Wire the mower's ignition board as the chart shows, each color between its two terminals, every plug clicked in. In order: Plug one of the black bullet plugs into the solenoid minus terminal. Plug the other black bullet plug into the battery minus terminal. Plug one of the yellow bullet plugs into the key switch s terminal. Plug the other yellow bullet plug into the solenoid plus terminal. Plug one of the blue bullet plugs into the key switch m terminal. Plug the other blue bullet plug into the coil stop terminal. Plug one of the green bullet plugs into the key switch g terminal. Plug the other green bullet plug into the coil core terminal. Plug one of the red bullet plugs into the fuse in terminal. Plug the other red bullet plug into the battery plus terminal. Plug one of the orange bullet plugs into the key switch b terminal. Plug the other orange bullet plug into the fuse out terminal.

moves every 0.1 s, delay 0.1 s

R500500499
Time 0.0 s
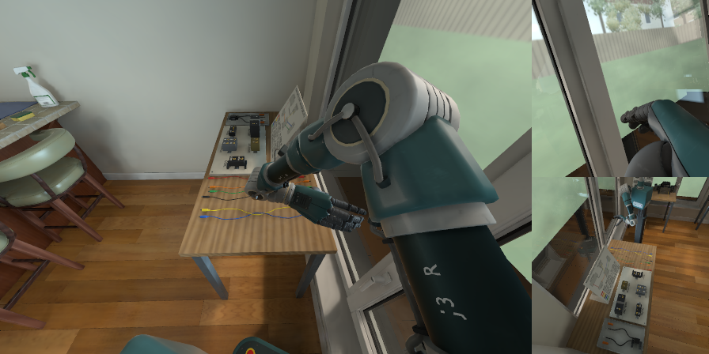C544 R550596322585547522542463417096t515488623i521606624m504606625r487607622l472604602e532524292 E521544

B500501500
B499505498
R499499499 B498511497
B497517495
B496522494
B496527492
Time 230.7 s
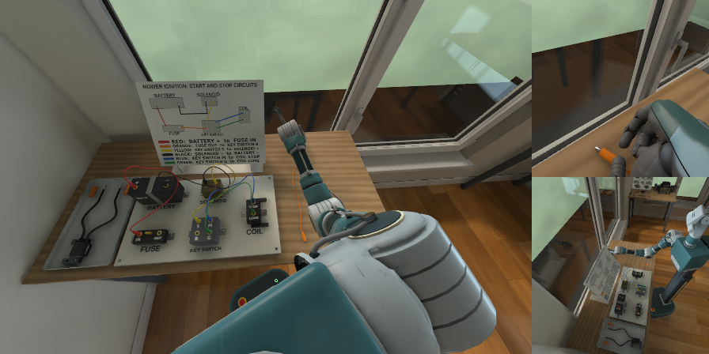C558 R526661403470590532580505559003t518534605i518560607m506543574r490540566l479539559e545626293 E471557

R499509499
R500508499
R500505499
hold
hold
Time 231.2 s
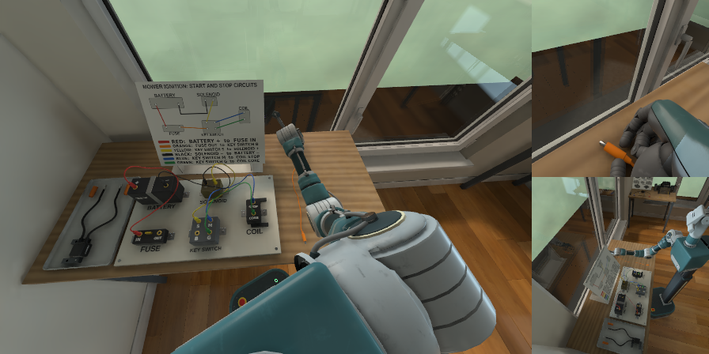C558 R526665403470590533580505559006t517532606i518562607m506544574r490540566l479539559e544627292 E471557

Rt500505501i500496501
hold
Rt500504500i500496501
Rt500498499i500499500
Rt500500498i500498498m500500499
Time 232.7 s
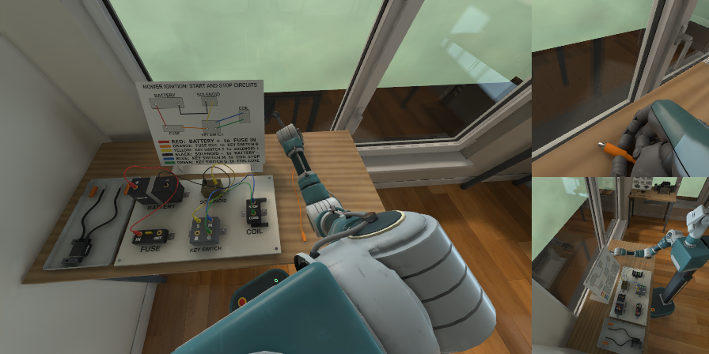C558 R526665403470590532580505559000t517535606i519557607m506544566r490541559l479540554e544627292 E471557

R500487499r499501500
R500480499i501497499m500500501
R501473500502500501500t501503499
R504468500504498501500e510498502
R507461500507497501500e516498501
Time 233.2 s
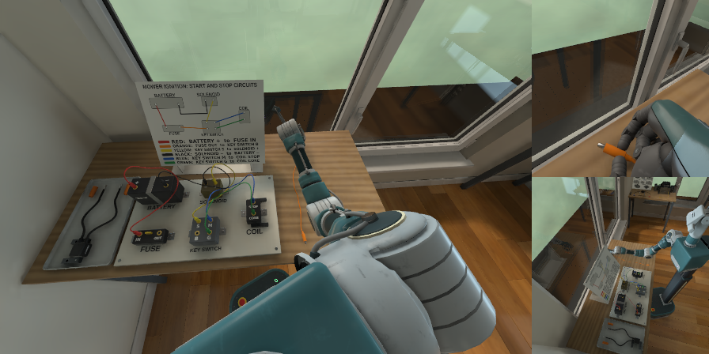C558 R526656404469589534580505559000t517535606i519557608m506544567r490541559l478541554e546626293 E471557

R509451500509495500500
R509441500511494497500
R509436498513492493500
R508435497513491489500e523490505
R507436496513491486500t500503499i500496498e525487508
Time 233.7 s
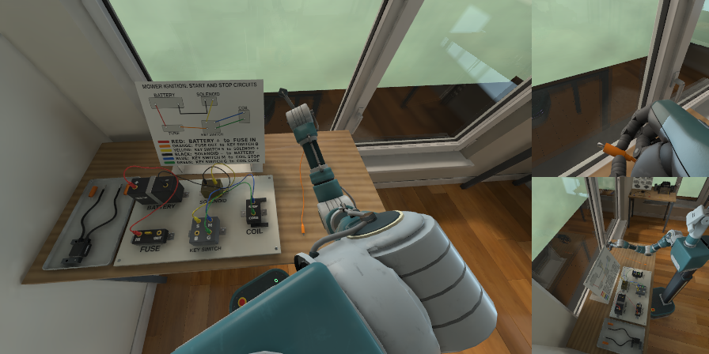C558 R531628405470583547573488567000t518535606i519557608m506544567r490541559l478541554e556623294 E471557

R503437494513492482500i500497498m500501499r500501499e523486509
R498439490513492478500e521486510
R492442485513492476500e520485509
R486448478512493475500e518486508
R478458469511494474500t501504498i501496498l500500499e514489505
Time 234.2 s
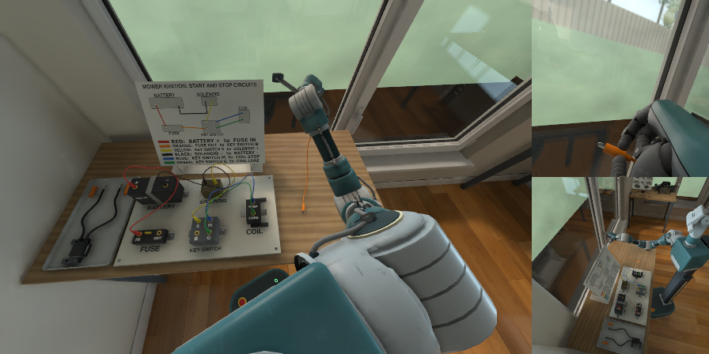C558 R532596401492578562550449570000t517535606i519556608m506545566r490542559l478541554e566616298 E471557

R470470460509494475500t501505498m500500498r500500499e510494501
R462481453507493478500i501495497r500501498l500501498e504499499
R455489449506491481500t501506498i501494497m500500498r500501498e498503498
R451495450505490483500m500500498r500501498e491505499
R449499452503490485500e485506501
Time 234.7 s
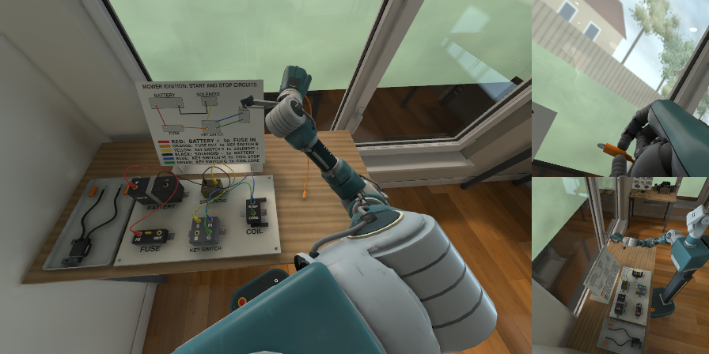C558 R514583380513566574515425565000t518536606i519556608m506545564r490543557l478542552e567616299 E471557

R448503454502489485500e480507502
R447505456502489485500e476508502
R448506456502489485500e472509502
R448507455502489485500e469510501
R450509453501489485500e468510498
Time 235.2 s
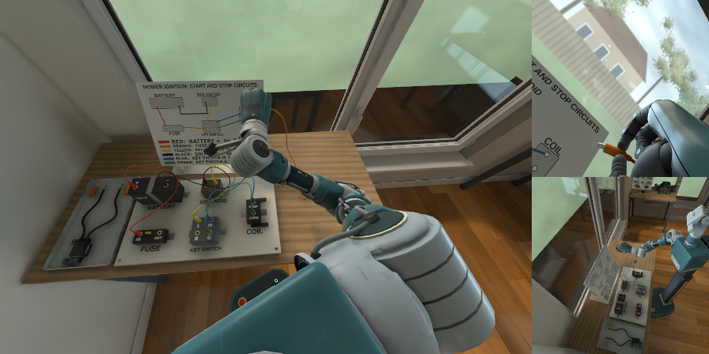C558 R488585357515559579482423561000t518536606i519556608m506545563r490543556l478542551e553620300 E471557

R453511451500489486500e468510495
R457514450499489486500e469510492
R460516449499489485500e469511489
R463519447498489485500e470511486
R465522445497489484500e470514475
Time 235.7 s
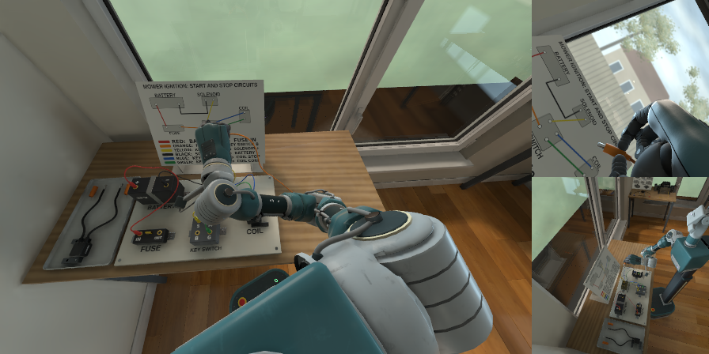C558 R465591332514554583450432554000t518536606i519556608m506545563r490543556l478542551e537626295 E471557

R467525444496489483500e472518464
R470528444496489482500
R473531446496490481500t501503499i501495497
R477534450496491479500t501504498
R481539455497493477500t501505498i501494497e488508468
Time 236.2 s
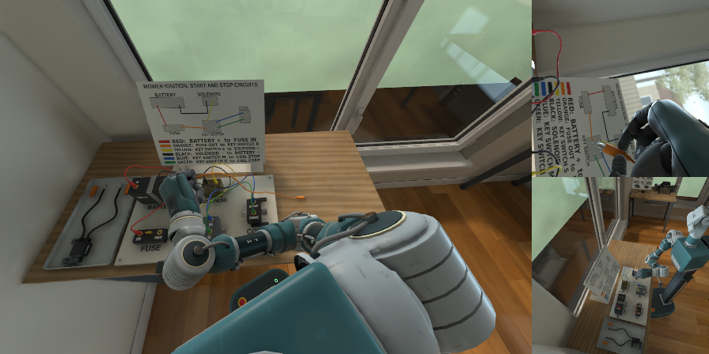C558 R450605304516555582422456545000t518536606i519556608m506545563r490543556l478542551e525633279 E471557

R484544461499494475500i501494496e494509465
R489544470501496475500i501495497l500500499
R494540482503498478500t501504498
R497533493503499482500e503503483
R499525498503500487500t501505498i501494497e505504482
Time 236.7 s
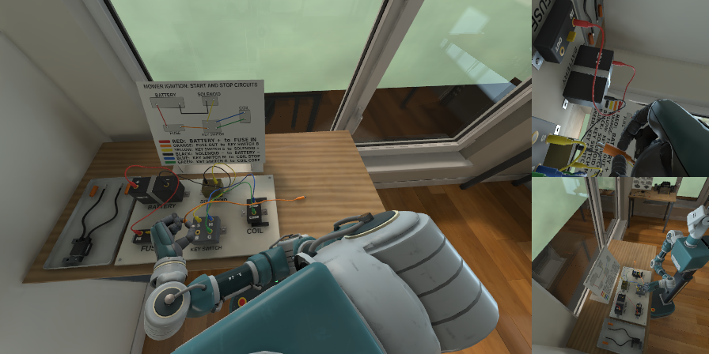C558 R445626289531543585408491538000t518536606i519556608m506545563r490543556l478542551e523636267 E471557

R501515498502500492500t500503499i500496498
R501506498t500502499i500497498m500500501r500499501l501500501
Rm500500502r500499502l501499502
Rm500500503l501499503
R500500500500500500500r500499502
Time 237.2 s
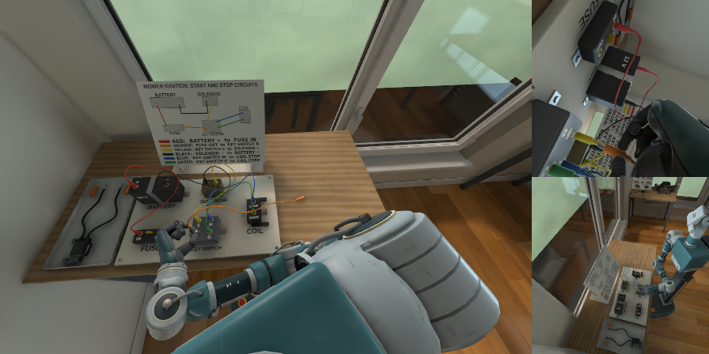C558 R445631289535538586408500538000t517535606i519556608m506544564r490542557l478541552e524636264 E471557

hold
hold
hold
hold
R500513499501500497500t501505498i501495497
R500524499501500495500m500500499r500501499l500500499
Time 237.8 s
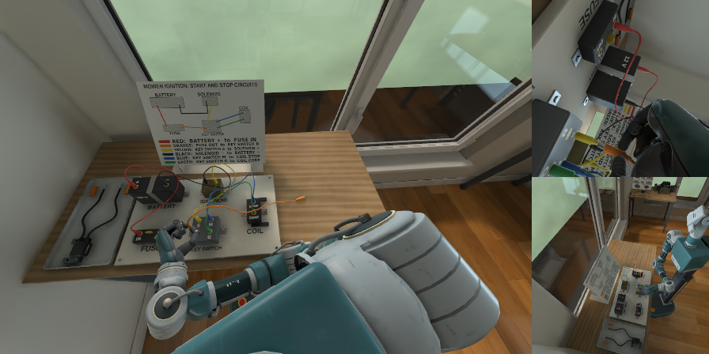C558 R445633289536537586408501538000t517535606i519556608m507545566r490541559l478541554e524636264 E471557

R500524499t501506498m500500498r500501498l500501498
R500517499
R500512499500500499500t501505498m500500498r500501498
R500508499
R500504499
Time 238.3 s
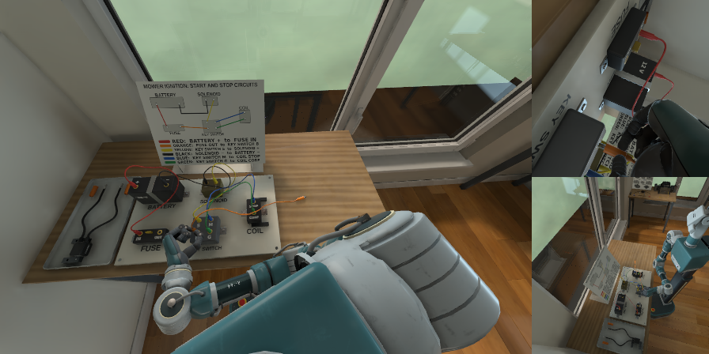C558 R445641289538535586408504539000t517536606i519556608m507545563r490543556l478542552e526637263 E471557

R500503499t501506498i501493496l500500499
Rt502507497i502492495
Rt502508496i502491494
Rt502510496i502490494
Rt503515492i503484490l501500501
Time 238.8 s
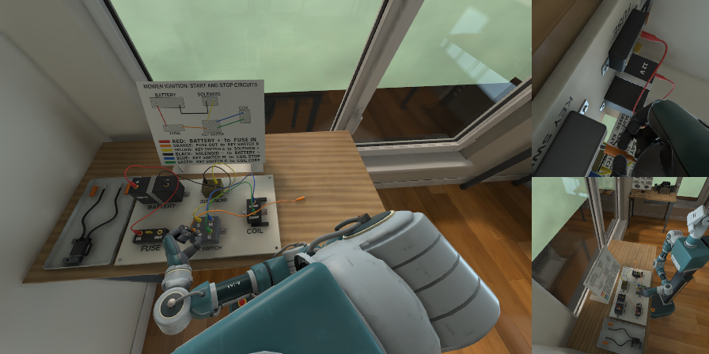C558 R445642289537535586408504538000t517536606i519556608m507545563r490543556l478542551e526637263 E471557

Rt504522486i505479484
R501501500498500502500
R502501501495500507500t504523486i505478483
R502502502495499509500
R502504501498499507500l500500499
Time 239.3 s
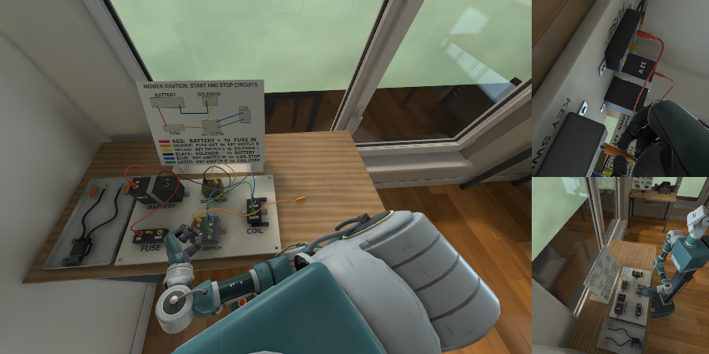C558 R446642289534542584408499538000t516537606i519556608m507545563r490543556l478542551e529637263 E471557

R501506500501500505500
R500508499502500504500
R499509499502500503500
R500509499501500502500
R500509499
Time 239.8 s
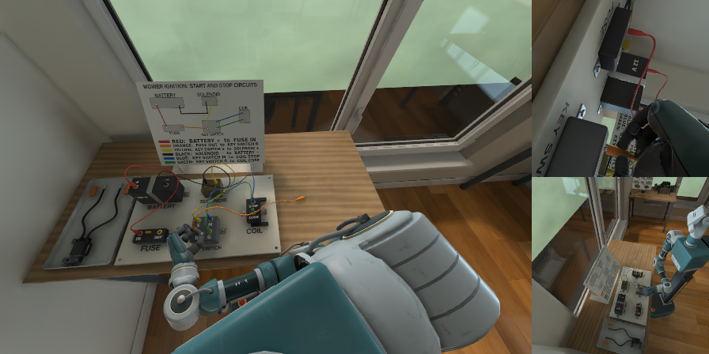C558 R445644290531543585408491538000t514538606i519556608m507545563r490543556l478542551e531637264 E471557

hold
R500505499500500500500
hold
Rt508522486i506478482
R500504500t504512494i502487492
R500501500t500501500i500499500
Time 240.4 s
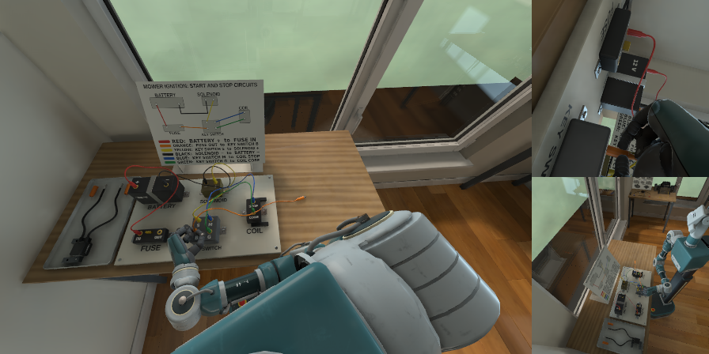C558 R445644290530543585408490538000t514538606i518556608m507545563r490543556l478542551e531637264 E471557

R500500500t500499500i500501500
R500501499t499498500i498502500
R498500495t500498500i499502500
R496497488t500497500i499502500
R493492482t501493501i499507499m500499504r500498503l500499503e487499492
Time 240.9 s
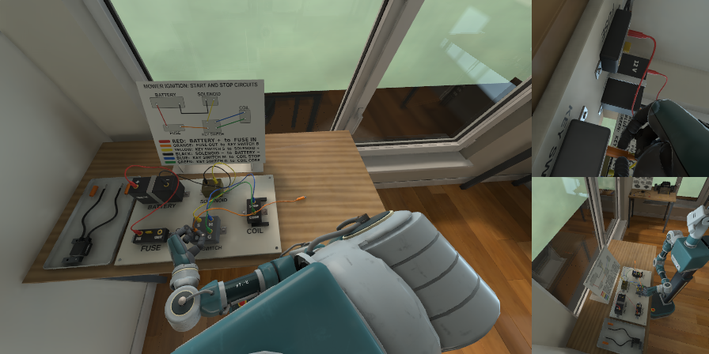C558 R445644288530543585408490538001t514535606i518559609m507545563r490543556l478542551e530637262 E471557

R490485477t502494501i499506499m500498507r500497504e483499490
R491485481499497499500t503497500i500504499m500499509r500498506l501498506
R494494490497491497500l500499503
R496503498494484495500m500501504r500500503
R497505499493477494500r500500502l500500502
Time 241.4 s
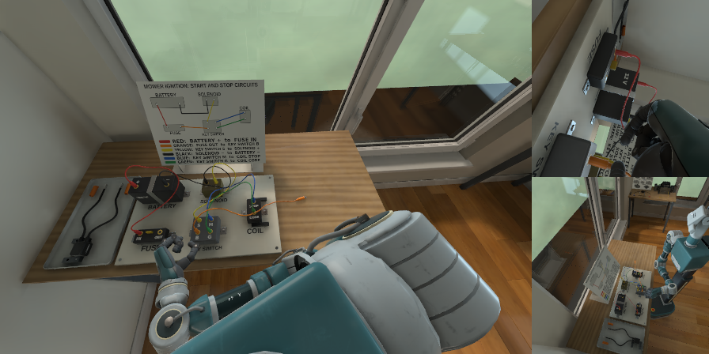C558 R441640281524545586405494530009t517530606i518565607m507543572r490540562l478540556e529637262 E471557

R497504496492473494500m500500502r500500502
R498502493492471494500r500500502e526494533
R501501490493469494500r500500502l500500502e526491538
R504502488494468493500e526488541
R507503488494469493500e525484542
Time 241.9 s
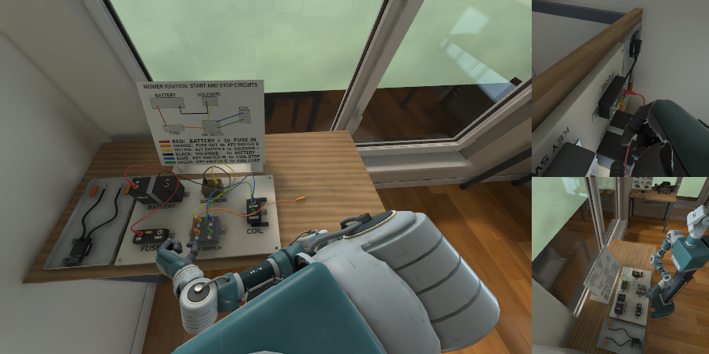C558 R439642277487556582402506480009t517530606i518565607m507543574r490540565l478539559e541634278 E471557

R509504489495470492500l501500501
R512505489495472491500
R515506488495473490500
R518506487494474489500
R521505488493475488500
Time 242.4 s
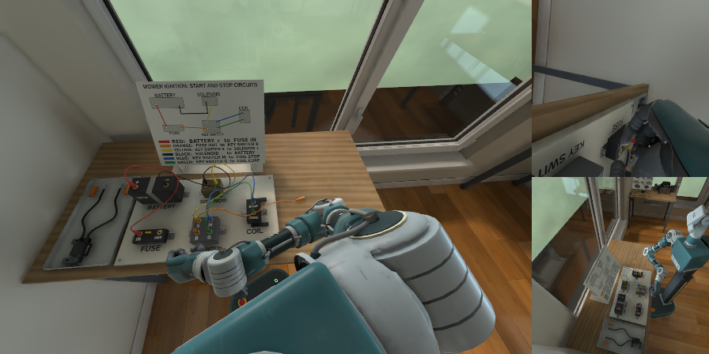C558 R444644271458567562426515434009t517530606i518565607m507543574r490540566l479539560e550622299 E471557

R525505490493476486500
R528505493494478485500
R531505496494480483500
R533504499495481482500
R536502503496481481500
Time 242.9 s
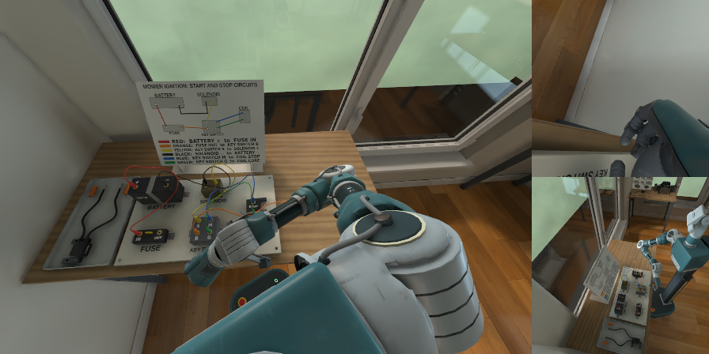C558 R458647266458583536463520409009t517530606i518565607m507543574r490540566l479539560e553606316 E471557

R540500506496482481500
R545498511497482480500
R549496515499481479500
R552496520500480479500
R554495524502480479500
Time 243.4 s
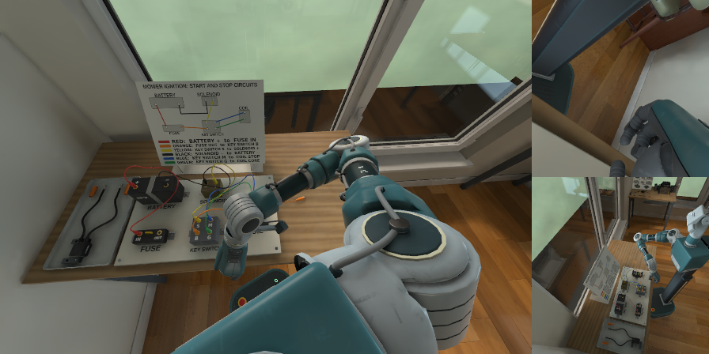C558 R482646271478595521502522402009t517530606i518565607m507543574r490540566l479539560e559589325 E471557

R554494529503481480500
R553493534504481482500
R550495541505482482500
R546498547505484482500
R538503552505488481500
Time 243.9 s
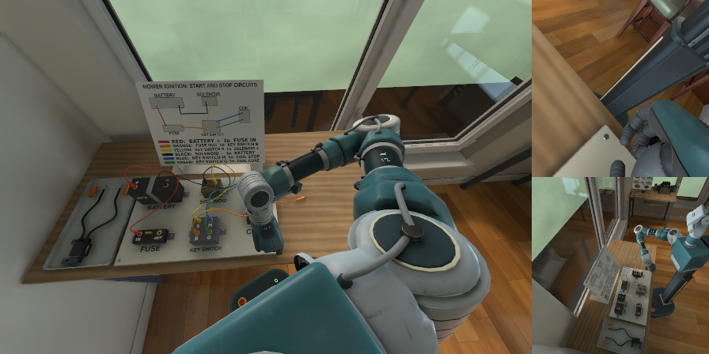C558 R509643288501597522541520411009t517530606i518565607m507543574r490540566l479539560e570577325 E471557

R529509556504491480500
R520514552502493480500
R513517543501495482500
R509517531500496485500e480504507
R506515521499497488500e479500508
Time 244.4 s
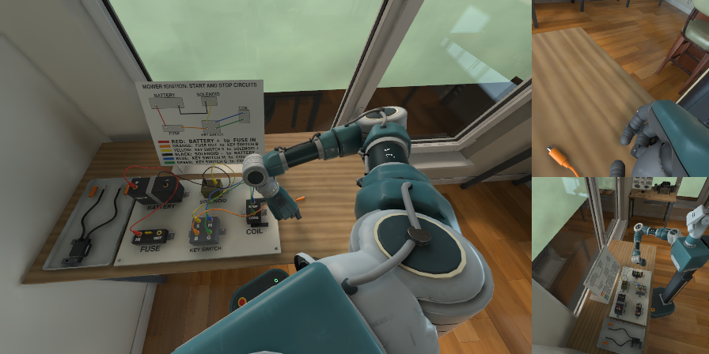C558 R523649313527593526557506418009t517530606i518565607m507543574r490540566l479539560e565576327 E471557

R504510512500498492500e483496507
R501504505
hold
R500500499500500500500
hold
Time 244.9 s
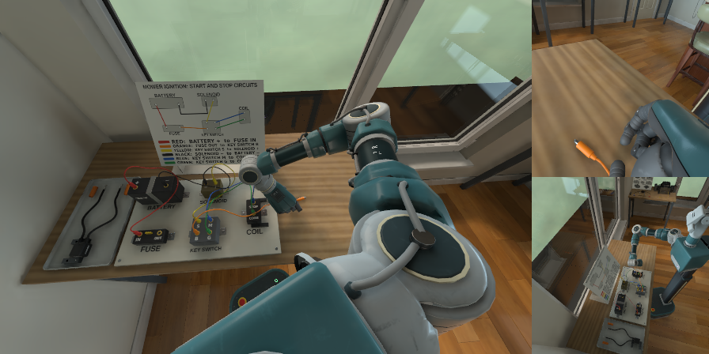C558 R524653318535590526559500419009t517530606i518565607m507543574r490540566l479539560e561575329 E471557

hold
R505503503
R511507506500501500500t500504499i500496499m500500499r500500499l500500499
R517510508500502500500t500502500i500498500m500501500r500500501l500499500
R518511509500503500500t500503499i500497499r499500500
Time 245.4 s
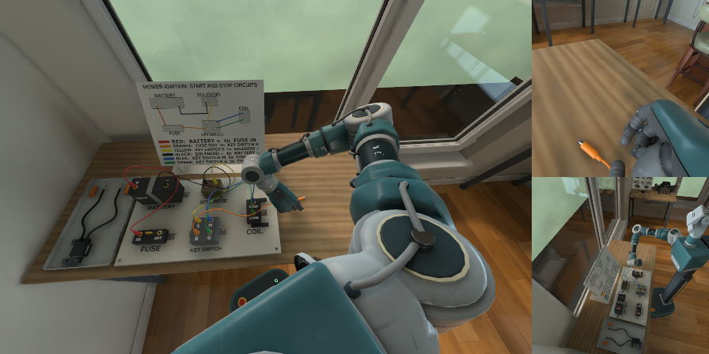C558 R528655320535590525558500419007t517532606i518563607m507543574r490540565l479539559e564575328 E471557

R515513508t501507497i501494497m500500497r500500498l500500498
R510514506t500499500i500499500m499500500r499500500l500501500
R505513503t501502499i501496499m500500499r500500499l500501499
R502511500t500496502i499503502m500500502r500500502l500500501
R501509499
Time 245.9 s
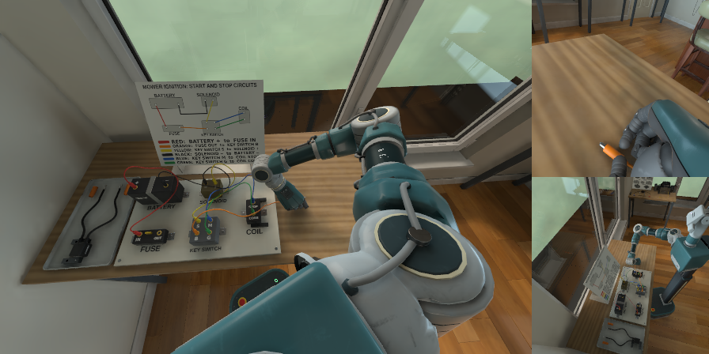C558 R533662324536590524556500417002t518535605i519559606m506544573r490540565l479540559e566577327 E471557

R500508499r500500501
R499505499
R499503499500501500500i500501501
Rt499499501
hold
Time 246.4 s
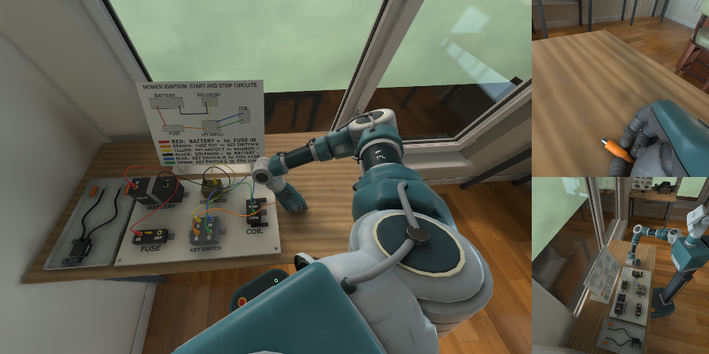C558 R534664324536590524556500417005t518533605i518561607m506544574r490540566l478539559e566578327 E471557

Rt499501502i500499502
R500502499t499504501i500497501
R500501499i500496501
Ri500496500
Rt499498500i499500500
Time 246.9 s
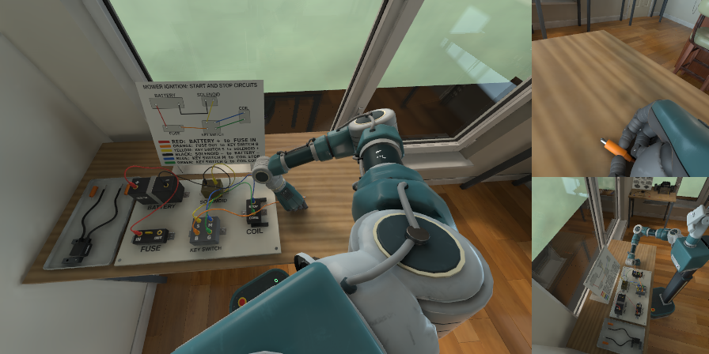C558 R534664324536590524556500417001t518535606i518559608m506544574r490540566l478539559e566578327 E471557

Rt499500499i500499499m500500499r500500499
Rt500503498i501497498m500500497r500500497l501500497
Rt500504498i501496498
Rm500500497r500500497
Rt500504499i500496499m500500497r500500497l501500498
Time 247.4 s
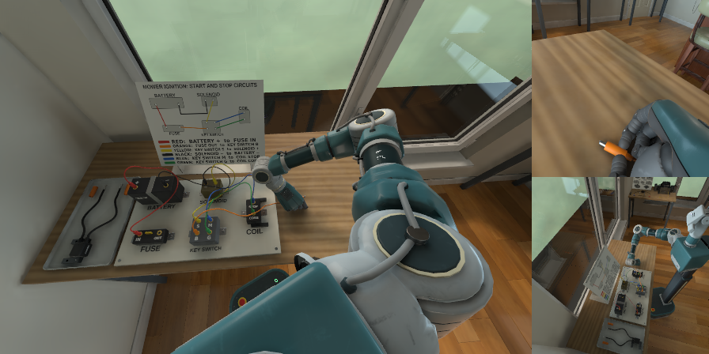C558 R534664324536590524556500417000t518536605i519558606m506544571r490540563l479539557e566578327 E471557

Rm500500497l501501498
Rm500500497r500500497l500500498
Rt501505499i501496499m500500497r500500497l500500498
hold
Ri501495499m500500497r500501497l500501498
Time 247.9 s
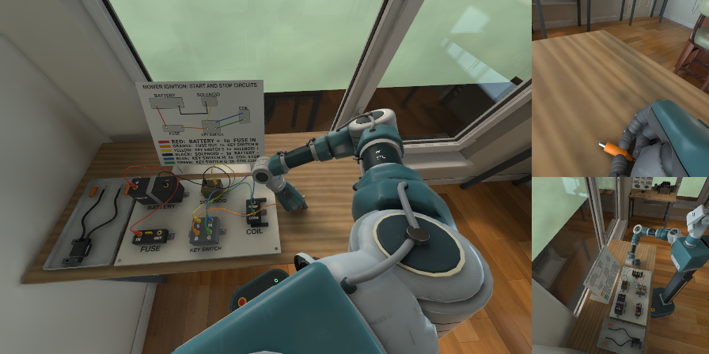C558 R534664324536590524556500417000t518536605i519557607m507544566r490540559l479540554e566578327 E471557

R500498499
R501493499
R501486500t500505498m500501498r500501499l500501499
R500479499t500503499i500497498
R496473498501501501500t500502500i500498499m500501500r499502500
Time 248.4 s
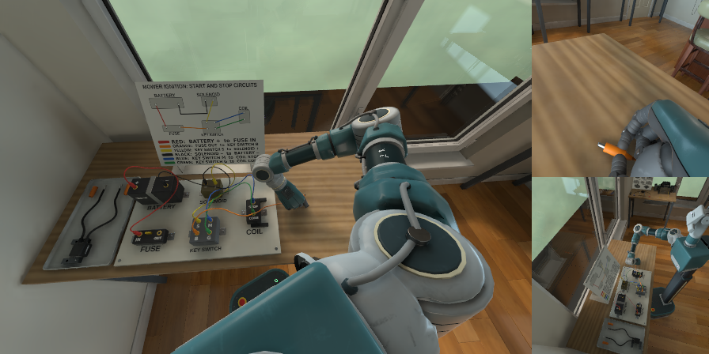C558 R534659324536590524556500417000t518536606i519557608m507545563r490541557l478541552e568575327 E471557

R491468496500504503500m500500502r499501501l500500501
R483460495500507506500m500500503r500500502e509481501
R475454493501510508500t501503498i501497498l501499502e507479502
R466450491501512509500t501504498i501496498l501500501e500480504
R459450488501513510500m500500499r500501499l501500500
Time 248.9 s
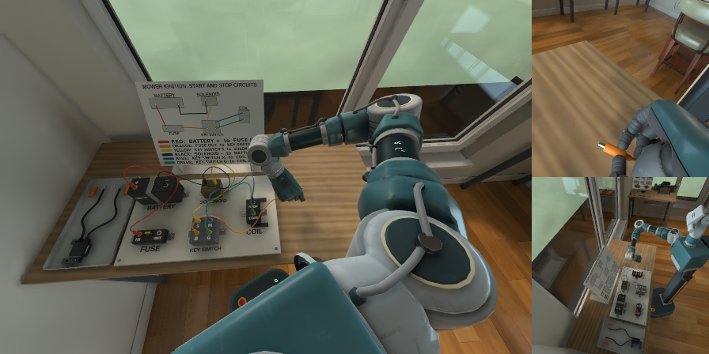C558 R523638321529594521544506410000t518536606i519557608m507545566r490542559l479541553e571566327 E471557

R452452486501514510500t501505498i501495497m500500498l500501498
R447456484501515511500r500501498
R444461483500516511500i501494497m500500498
R443465480499517511500r500501498
R442470478497519511500t501506497e474492509
